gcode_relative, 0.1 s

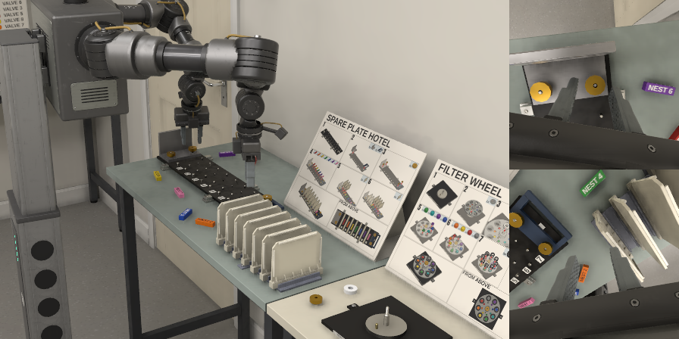R 410 -327 159, 0 0 -100, -31 -95 0, 42. L 447 262 72, 6 26 -96, 98 -20 0, 42. Base. Camera -341 -2093 947, 37 85 -37, 92 -40 0

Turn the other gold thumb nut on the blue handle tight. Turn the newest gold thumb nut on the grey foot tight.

T1 G91 G1 X1.8 Y7.1 Z-4.0 A0.0 B0.1 C11.1 S42.1
T2 G91 G1 X-0.1 Y-0.2 Z0.8 A-1.1 B0.0 C5.8 S41.8
